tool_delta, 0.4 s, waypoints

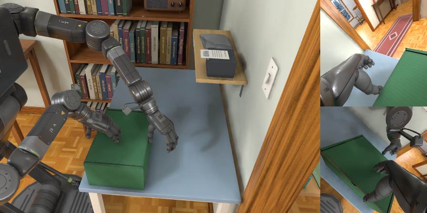R -211 705 704, -8 99 7, 99 7 15, 90, tips 15 -5 124, 21 99 125, 4 99 126, -13 100 122, -28 99 105. L 11 738 688, -1 99 -13, -81 7 58, 71, tips 15 -4 124, 21 -90 125, 4 -90 126, -13 -91 122, -28 -91 109. Base. Camera 1623, 1 62 78, 100 -1 0

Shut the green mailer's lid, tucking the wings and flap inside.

R500500494500500500501t500500500i500500500m500500499r500500500l500500500 L500500500500500500501t500500500i500500500m500500500r500501500l500499500 B500500500
